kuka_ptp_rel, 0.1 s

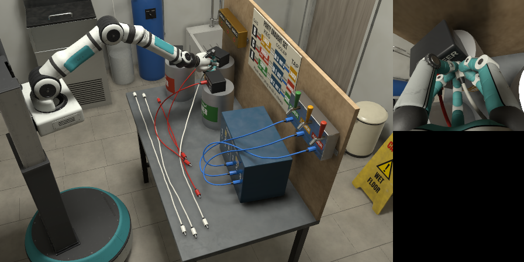R joints 6 55 76 128 17 42, 915 -29 253, 86 15 -49, -48 -10 -87, 14, tips 0 -13 141, 13 -4 141, 11 12 142, -11 11 143, -12 -4 141. Torso joints 753. Base. Camera -143 -1522 1452, 39 62 -68, 85 -53 0

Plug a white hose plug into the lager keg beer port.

PTP_REL {A1 0.01, A2 -0.14, A3 0.21, A4 0.22, A5 0.07, A6 -0.24}
GRIP(10.3)
